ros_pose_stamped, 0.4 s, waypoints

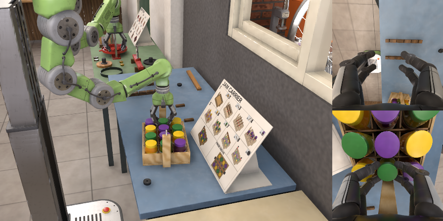R 447 -21 84, 0 0 -100, -98 18 0, 30, tips 19 -23 146, 18 23 146, -18 23 146, -18 -24 146. L 309 557 258, 0 0 -100, 100 0 0, 57, tips 19 37 147, 18 -36 147, -18 -36 147, -18 37 147. Base. Camera 157 -1266 841, 21 85 -48, 97 -24 -1
right_pose: {position: {x: 0.4469, y: -0.0214, z: 0.0844}, orientation: {x: -0.641, y: 0.767, z: -0.002, w: 0.002}}
right_gripper: {position: 0.0300}
right_thumb: {thumb_x: 0.0193, thumb_y: -0.0234, thumb_z: 0.1459}
right_index: {index_x: 0.0184, index_y: 0.0226, index_z: 0.1461}
right_middle: {middle_x: -0.0184, middle_y: 0.0228, middle_z: 0.1458}
right_ring: {ring_x: -0.0184, ring_y: -0.0236, ring_z: 0.1461}
left_pose: {position: {x: 0.3095, y: 0.5567, z: 0.2579}, orientation: {x: -0.709, y: -0.705, z: -0.001, w: 0.001}}
left_gripper: {position: 0.0572}
left_thumb: {thumb_x: 0.0187, thumb_y: 0.0370, thumb_z: 0.1465}
left_index: {index_x: 0.0184, index_y: -0.0362, index_z: 0.1467}
left_middle: {middle_x: -0.0184, middle_y: -0.0360, middle_z: 0.1468}
left_ring: {ring_x: -0.0184, ring_y: 0.0365, ring_z: 0.1466}
base: {forward: 0.0000, left: 0.0000, turn_left: 0.000}

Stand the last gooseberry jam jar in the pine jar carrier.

right_pose: {position: {x: 0.4475, y: -0.0225, z: 0.1084}, orientation: {x: -0.641, y: 0.767, z: -0.002, w: 0.001}}
right_gripper: {position: 0.0610}
right_thumb: {thumb_x: 0.0184, thumb_y: -0.0407, thumb_z: 0.1459}
right_index: {index_x: 0.0184, index_y: 0.0419, index_z: 0.1462}
right_middle: {middle_x: -0.0184, middle_y: 0.0417, middle_z: 0.1458}
right_ring: {ring_x: -0.0184, ring_y: -0.0414, ring_z: 0.1461}
left_pose: {position: {x: 0.3706, y: 0.5109, z: 0.2167}, orientation: {x: -0.717, y: -0.697, z: -0.002, w: 0.000}}
left_gripper: {position: 0.0576}
left_thumb: {thumb_x: 0.0177, thumb_y: 0.0369, thumb_z: 0.1465}
left_index: {index_x: 0.0184, index_y: -0.0369, index_z: 0.1466}
left_middle: {middle_x: -0.0184, middle_y: -0.0366, middle_z: 0.1467}
left_ring: {ring_x: -0.0184, ring_y: 0.0371, ring_z: 0.1465}
base: {forward: -0.0001, left: 0.0000, turn_left: 0.000}
